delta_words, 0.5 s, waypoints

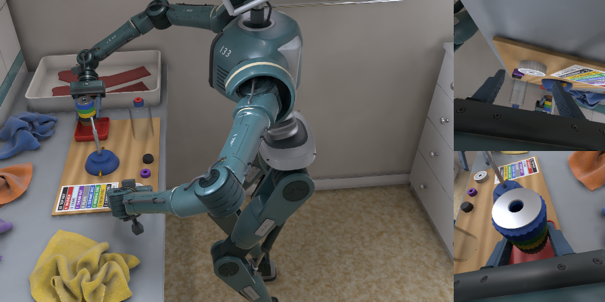R -483 920 1356, 7 58 -81, -100 0 -9, 55. L -280 951 1017, -6 57 82, -100 1 -9, 80. Base. Camera 1003, -1 62 78, 100 2 0

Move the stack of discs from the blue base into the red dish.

R down 48 tipaway 0 close 8 L left 7 down 25 away 33 tipleft 1 close 8 B500500500
